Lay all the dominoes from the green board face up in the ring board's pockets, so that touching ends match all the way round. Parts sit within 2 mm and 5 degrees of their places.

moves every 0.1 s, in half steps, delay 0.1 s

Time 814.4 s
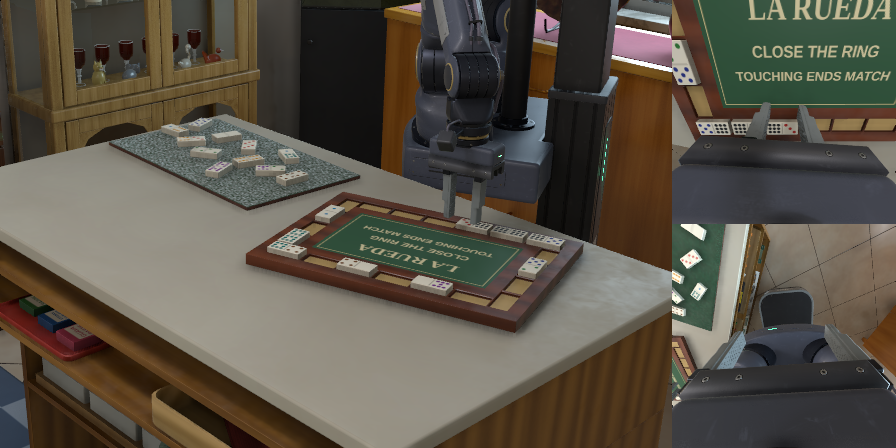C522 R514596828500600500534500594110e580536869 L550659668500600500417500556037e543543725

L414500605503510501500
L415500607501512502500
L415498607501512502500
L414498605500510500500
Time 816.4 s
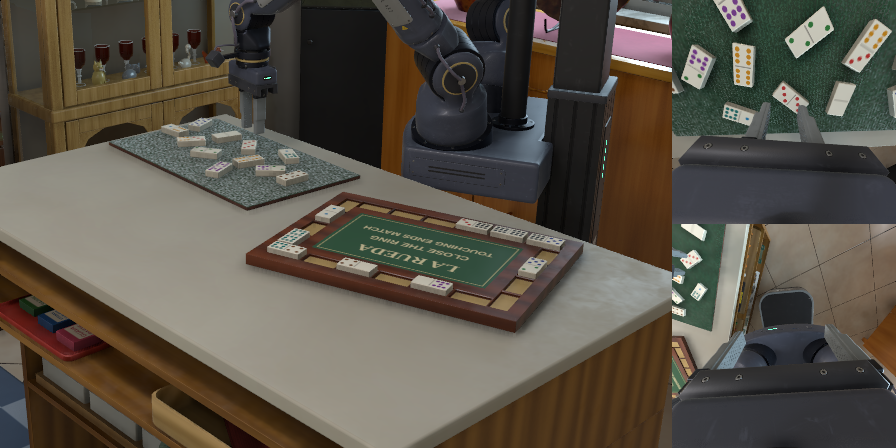C522 R514596828500600500534500594110e580536869 L459659775500600500444501583037e505559728

L454512560501506502500
L467514542
L478514527500504500500
L489512517
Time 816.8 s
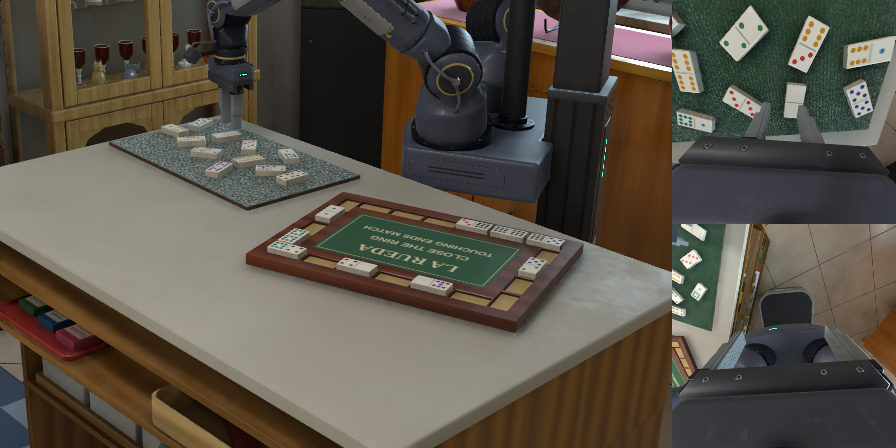C522 R514596828500600500534500594110e581536869 L449662788500600500447500585037e493566735

L496508509
L499504503501500502500
hold
hold
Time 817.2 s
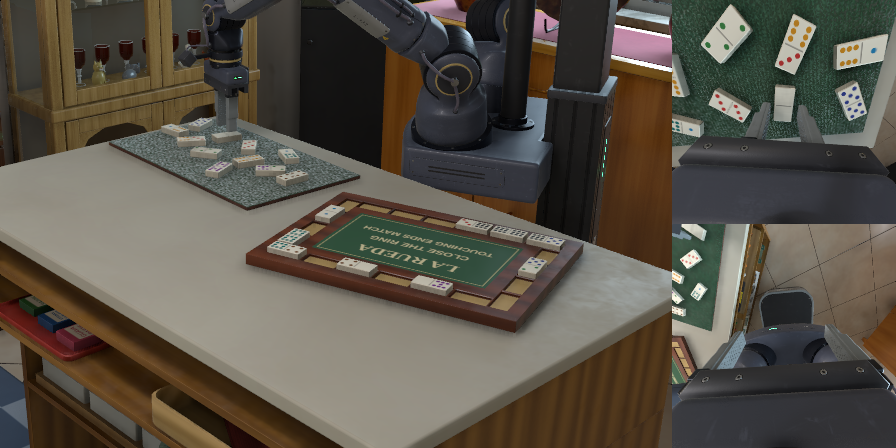C522 R514596828500600500534500594110e581536869 L447664791500600500448500585037e491569737

hold
hold
L503508501
L503520501500498500500
L502524499
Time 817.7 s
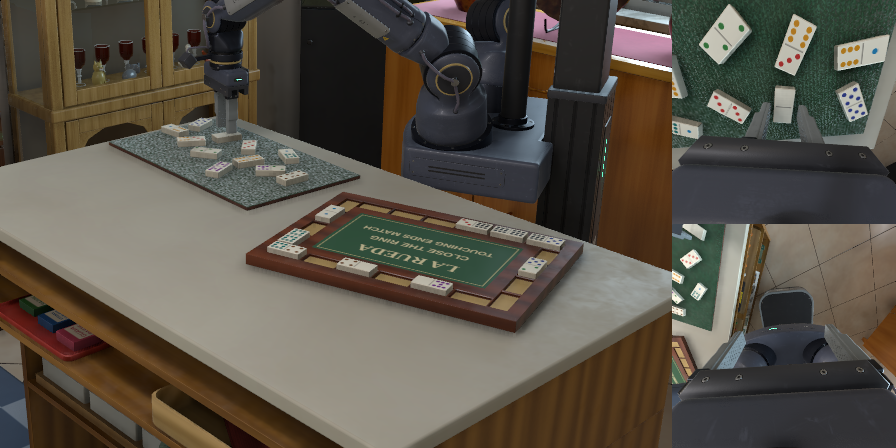C522 R514596828500600500534500594110e580536869 L447665790500600500448500585037e491569737

L502516499
L504508500
hold
hold
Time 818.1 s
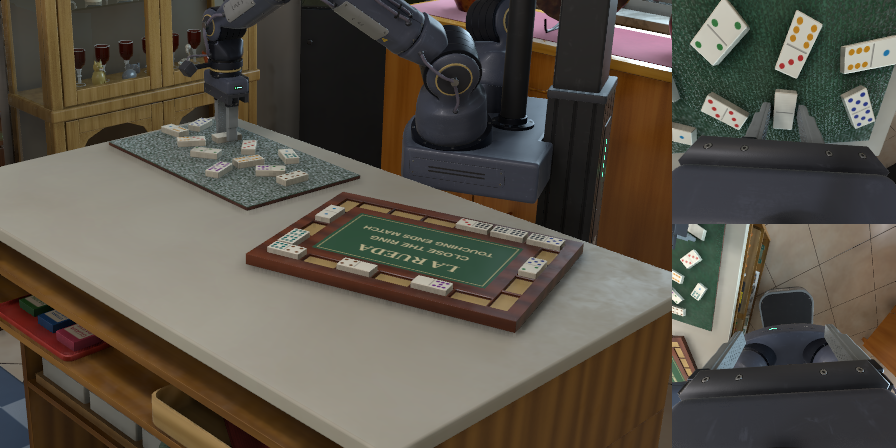C522 R514596828500600500534500594110e580536869 L447668790500600500447500585037e489570738

L500498500500500500478
hold
L503500501
L503500501
hold
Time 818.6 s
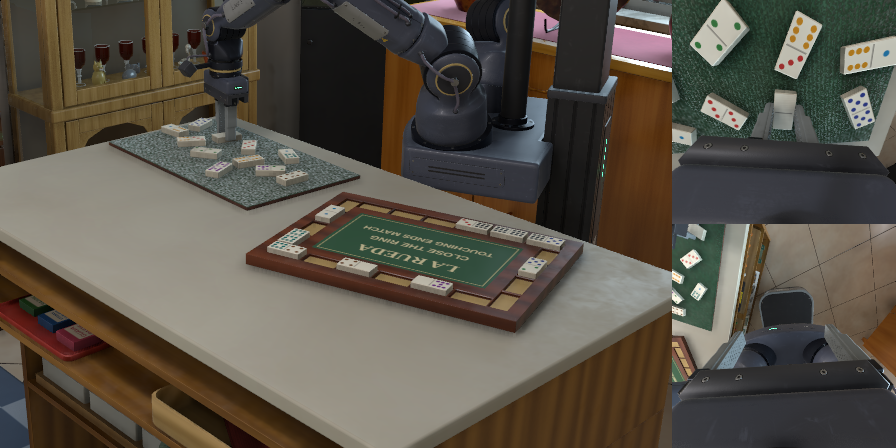C522 R514596828500600500534500594110e580536869 L447668790500600500447500585027e489571738

hold
L503480501e505496493
L504460498e513488491
L506456490500502500500e519480488
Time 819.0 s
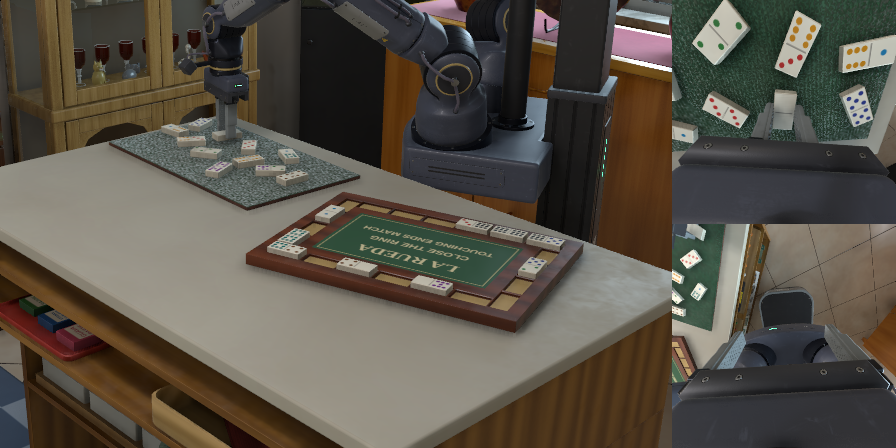C522 R514596828500600500534500594110e580536869 L447665790500600500447500585027e491569737

L511464478500504500500e522480482
L520476460500508500500
L529482442500510500500
L538488422500514500500
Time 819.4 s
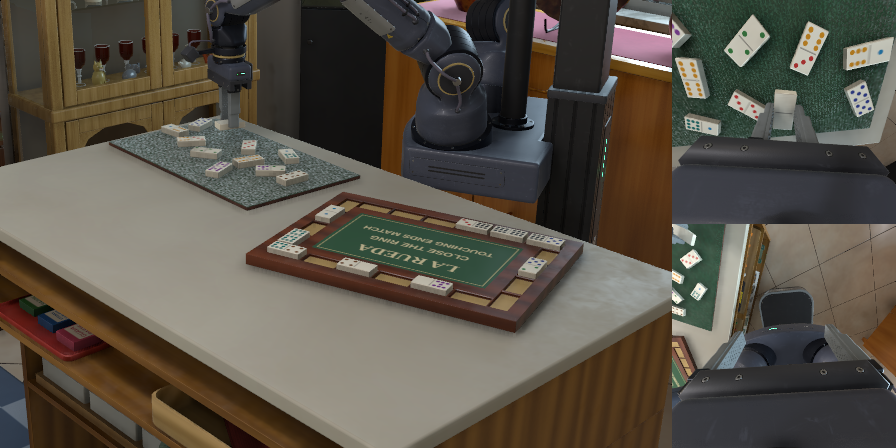C522 R514596828500600500534500594110e580536869 L450659782500600500451500587027e497564731

L547492404500518500500
L553496389500520500500
L557498383500520500500
L558498380500520500500e585468463
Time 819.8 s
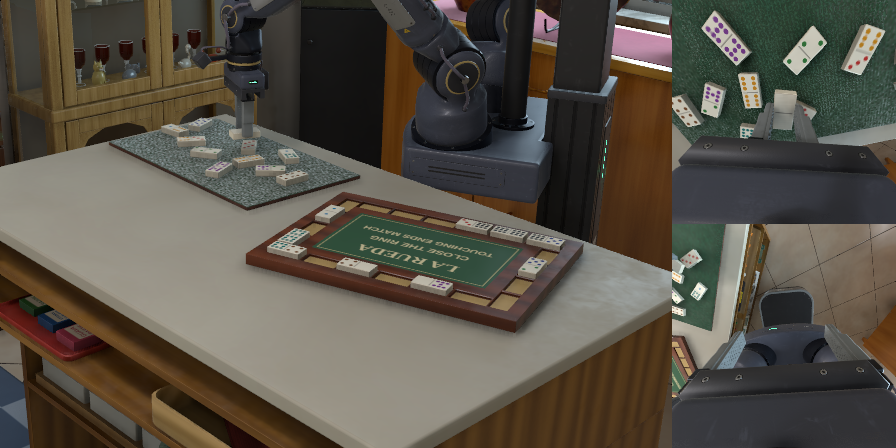C522 R514596828500600500534500594110e580536869 L459659763500600501462499593027e509558723

L558498380500522500500e583468473
L558498380497522499500e579468488
L558498380497522499500
L558498380500522500500
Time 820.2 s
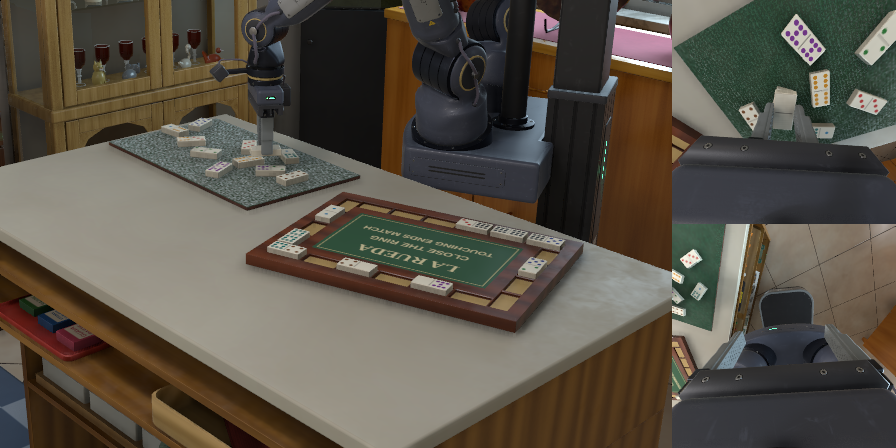C522 R514596828500600500534500594110e580536869 L473659735500600500479500598027e530550718

L558498380500522500500
L558498378498522501500
L558498380498522501500
L558498380499522498500
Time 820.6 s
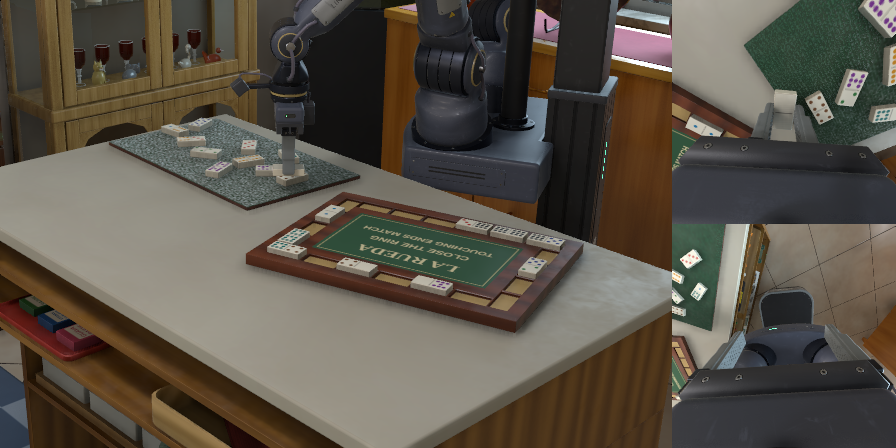C522 R514596828500600500534500594110e580536869 L485659710500600501494499600027e540545721

L558498380499522498500
L557498383498522501500
L557498383498522501500e518514470
L558498380498522501500
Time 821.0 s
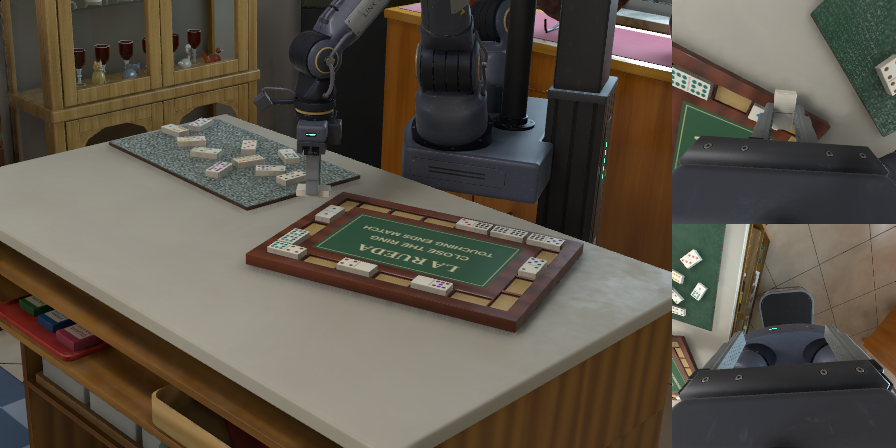C522 R514596828500600500534500594110e580536869 L495659687500600500508500600027e542546719

L558498380500522500500
L557498383500522500500
L558498380497522499500
L557498383497522499500e512538453
